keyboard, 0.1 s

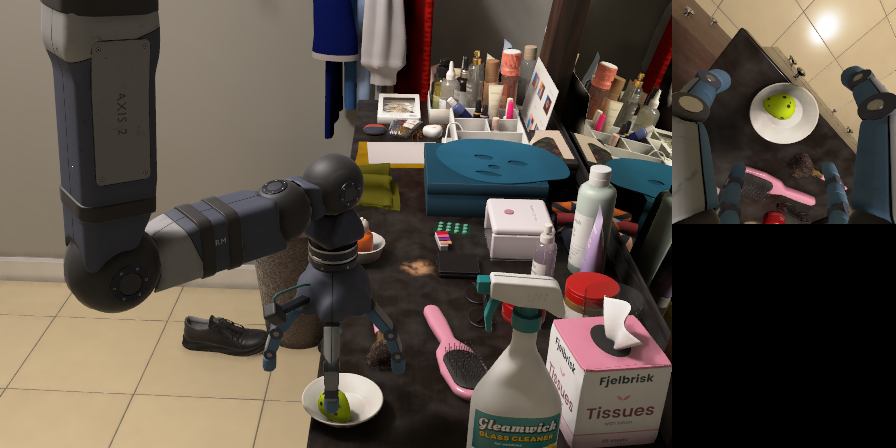R -4 629 852, 0 100 0, 3 0 100, 144, tips 0 -78 147, 82 0 147, 0 82 147, -82 0 147. Base. Camera 720, 0 45 89, 100 0 0

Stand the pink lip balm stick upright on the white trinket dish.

> d3 r13 w9 i1 q3 l1 x15 thumb 0 3 0 index -3 0 0 middle 0 -4 0 ring 4 0 0
